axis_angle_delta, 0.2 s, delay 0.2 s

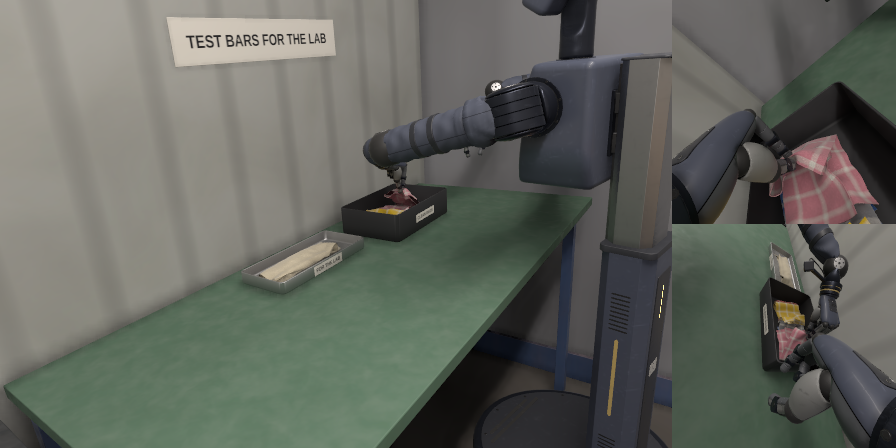R 493 -267 203, 0 0 -100, 31 95 0, 20, tips 15 22 124, 15 71 125, 7 43 74, -10 40 66, -21 39 60. L 653 -66 103, 10 -23 -97, -22 94 -25, 0, tips 15 -38 126, 16 -53 126, 7 -45 63, -10 -43 56, -22 -42 51. Base. Camera -459 1160 530, 73 -60 -31, -66 -75 -9

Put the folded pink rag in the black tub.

right position: 0.0 0.0 0.0; gripper: 2.0; thumb: 0.0 0.0 0.0; index: 0.0 0.0 0.0; middle: 0.0 0.0 0.0; ring: 0.0 0.0 0.0; little: 0.0 0.0 -0.1
left position: -0.3 2.2 -1.5; rotation: -0.99 -0.04 -0.10 2.5; thumb: 0.1 -1.3 -0.4; index: 0.2 1.3 -0.5; middle: 0.0 0.0 0.0; ring: 0.0 0.0 0.0; little: 0.0 0.0 0.0
base: 0.0 0.0 0.0
